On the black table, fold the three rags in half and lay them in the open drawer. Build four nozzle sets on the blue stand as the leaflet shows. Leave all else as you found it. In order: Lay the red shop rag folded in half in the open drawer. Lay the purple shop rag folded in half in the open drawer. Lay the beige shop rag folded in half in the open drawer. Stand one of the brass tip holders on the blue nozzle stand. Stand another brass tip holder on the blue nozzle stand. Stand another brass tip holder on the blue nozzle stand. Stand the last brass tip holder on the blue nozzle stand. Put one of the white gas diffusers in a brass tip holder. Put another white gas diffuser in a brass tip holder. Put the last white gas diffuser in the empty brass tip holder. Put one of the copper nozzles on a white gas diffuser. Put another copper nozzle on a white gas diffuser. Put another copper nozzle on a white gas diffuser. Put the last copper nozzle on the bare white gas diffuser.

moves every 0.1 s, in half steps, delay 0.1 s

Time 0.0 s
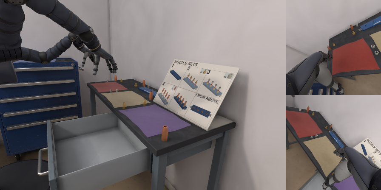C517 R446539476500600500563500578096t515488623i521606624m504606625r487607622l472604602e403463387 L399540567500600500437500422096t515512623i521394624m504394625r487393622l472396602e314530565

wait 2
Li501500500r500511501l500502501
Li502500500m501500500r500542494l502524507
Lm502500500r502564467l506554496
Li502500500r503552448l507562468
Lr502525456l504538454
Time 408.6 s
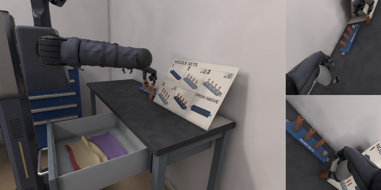C517 R514564509520597485585491552021t515522624i515572625m506543574r490540566l479539559e499516423 L470556589500600500400500508021t515478624i515428626m507457574r490459566l478461559e367502585

R505540478495504495500
R503544489
R503542495
R501536498
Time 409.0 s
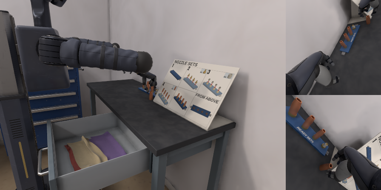C517 R515574505522596481586490550021t515522624i515572625m506543574r490540566l479539559e499520422 L470556589500600500400500508021t515478624i515428626m507457574r490459566l478461559e367502585

R500526500
R498520501e499500504
Re500500500
hold
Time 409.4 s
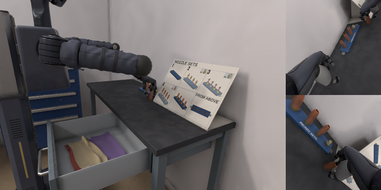C517 R515578505522596481586490550021t515522624i515572625m506543574r490540566l479539559e498522422 L470556589500600500400500508021t515478624i515428626m507457574r490459566l478461559e367502585

hold
hold
hold
R500500500t500504500i500497500
Rt500505500i500496500
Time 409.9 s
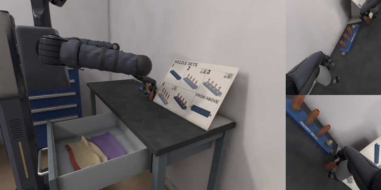C517 R515578505522596481586490550020t515522624i515572625m506543574r490540566l479539559e498522422 L470556589500600500400500508021t515478624i515428626m507457574r490459566l478461559e367502585

R502500499
Rt500504500i500496500
Rt500504500i500496500
Rt500504500i500496500
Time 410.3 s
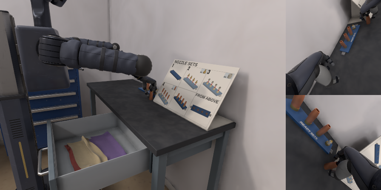C517 R516578505522596481586490550012t515528624i515567625m506543574r490540566l479539559e498522422 L470556589500600500400500508021t515478624i515428626m507457574r490459566l478461559e367502585

Rt500504500i500496500
Rt500499500i500496500
R500500500i500498500
Rt501505499i501496499m500500499
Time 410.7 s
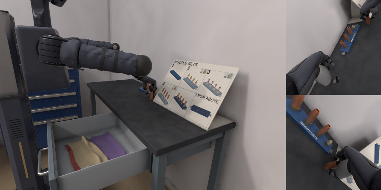C517 R516578505522596481586490550011t515528625i515564625m506544574r490540566l479539559e498522422 L470556589500600500400500508021t515478624i515428626m507457574r490459566l478461559e367502585

Rt501510498i501495499m500500497r500500497l500500498
Rt501508498i501495498
Rt501508498i501493498m500500497r500500497l501500497
Ri501492498m500500497r500500497
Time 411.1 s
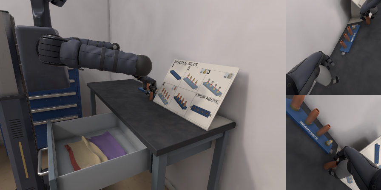C517 R516578505522596481586490550008t515530624i516564625m506544571r490540563l479539557e498522422 L470556589500600500400500508021t515478624i515428626m507457574r490459566l478461559e367502585

Rm500500497r500500497l501501498
Rm500500497r500500497l500500498
Rm500500497r500500497l500500498
Rt500508498m500500497l500500498
hold
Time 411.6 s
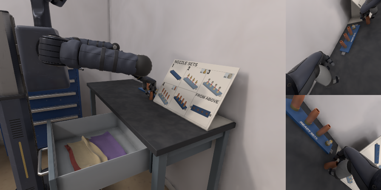C517 R516578505522596481586490550008t515530624i516563625m506544566r491540559l479540553e498522422 L470556589500600500400500508021t515478624i515428626m507457574r490459566l478461559e367502585

Ri501492498m500500497r499501498l500501498
hold
R500498500
R500492500m500501499r500501499l500501499
R500482500
R498472501
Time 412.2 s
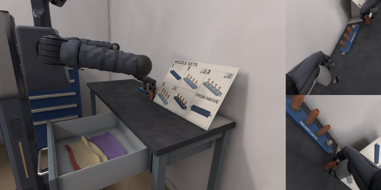C517 R516577505522596481586490550008t515530624i516563625m506544563r490541557l478541552e498521422 L470556589500600500400500508021t515478624i515428626m507457574r490459566l478461559e367502585

R497466503r500502499
R499458511t501509498
R502454522t501510497i501490497e499470521
R507460533t501511497i501489497e496472532
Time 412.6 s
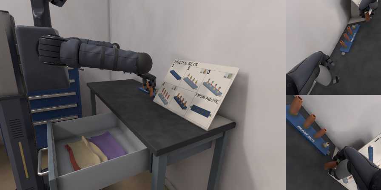C517 R516568507522596481586490550008t515531624i516563625m506545563r490543556l478542551e499517424 L470556589500600500400500508021t515478624i515428626m507457574r490459566l478461559e367502585

R511470543t501512497i502487496
R521482548t501512497
R530490550
R531496548
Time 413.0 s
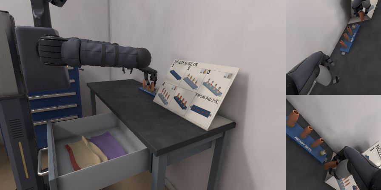C517 R519564516522596481586490550008t515531624i516563625m506545563r490543556l478542551e497515433 L470556589500600500400500508021t515478624i515428626m507457574r490459566l478461559e367502585

R530498546
R526502537
R519506526
R512508515
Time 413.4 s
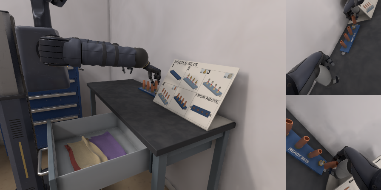C517 R525564524522596481586490550008t515531624i516563625m506545563r490543556l478542551e494515440 L470556589500600500400500508021t515478624i515428626m507457574r490459566l478461559e367502585

R508506508
R503504503
hold
hold
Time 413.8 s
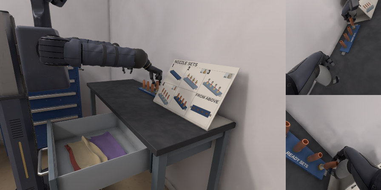C517 R527566526522596481586490550008t515531624i516563625m506545563r490543556l478542551e493516442 L470556589500600500400500508021t515478624i515428626m507457574r490459566l478461559e367502585

hold
R500502500
R500504500
R500508500
R500508500
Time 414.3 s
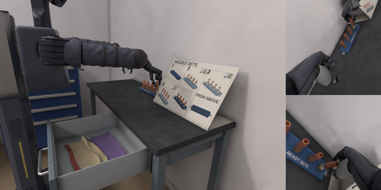C517 R527566526522596481586490550008t515531624i516563625m506545563r490543556l478542551e493517442 L470556589500600500400500508021t515478624i515428626m507457574r490459566l478461559e367502585

R500508500
R500506500
R499506498
R499504498
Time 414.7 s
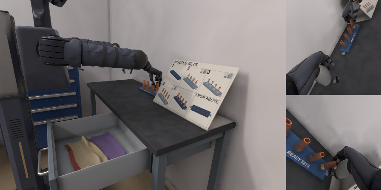C517 R527568526522596481586490550008t515531624i516563625m506545563r490543556l478542551e493518442 L470556589500600500400500508021t515478624i515428626m507457574r490459566l478461559e367502585

hold
R500500500
hold
hold
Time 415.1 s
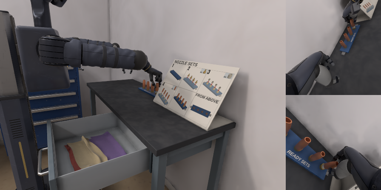C517 R527569526522596481586490550008t515531624i516563625m506545563r490543556l478542551e493518442 L470556589500600500400500508021t515478624i515428626m507457574r490459566l478461559e367502585

R500504500
R500508500
R500512500
R500512500e499498498
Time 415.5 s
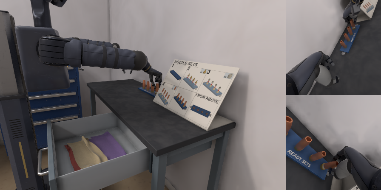C517 R527570526522596481586490550008t515531624i516563625m506545563r490543556l478542551e493519442 L470556589500600500400500508021t515478624i515428626m507457574r490459566l478461559e367502585

R500512500
R500508500
R499508498
R499506498
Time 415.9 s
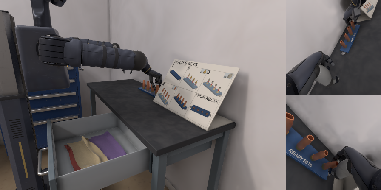C517 R527572526522596481586490550008t515531624i516563625m506545563r490543556l478542551e493519442 L470556589500600500400500508021t515478624i515428626m507457574r490459566l478461559e367502585

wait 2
Rt500506498i500494498
R500500500t500499500i500499500
Rt500498500i500501500
Rt500497500i500503500
Rt500497500i500504500
